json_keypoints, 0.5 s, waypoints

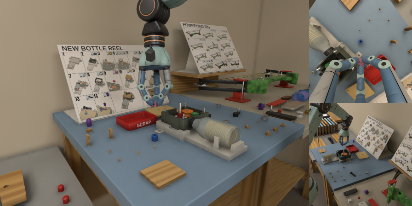R 415 277 102, -15 10 -98, 95 29 -12, 11, tips 0 -13 146, 12 6 146, -12 7 146. Base. Camera -22 610 243, 77 -58 -26, -60 -80 -1
{"arm": {"points": [433.9, 264.8, 219.5, 400.8, 273.0, 103.4, 429.9, 281.7, 99.8], "thumb": [0.0, -12.5, 145.9], "index": [12.2, 6.4, 146.3], "middle": [-11.7, 7.1, 146.4]}, "base": [0.0, 0.0, 0.000]}

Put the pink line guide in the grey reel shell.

{"arm": {"points": [453.7, 213.0, 217.9, 421.3, 234.9, 104.1, 437.1, 223.7, 99.2], "thumb": [0.0, -9.1, 144.2], "index": [5.5, 3.0, 143.0], "middle": [-4.1, 4.5, 143.2]}, "base": [0.0, 0.7, 0.000]}
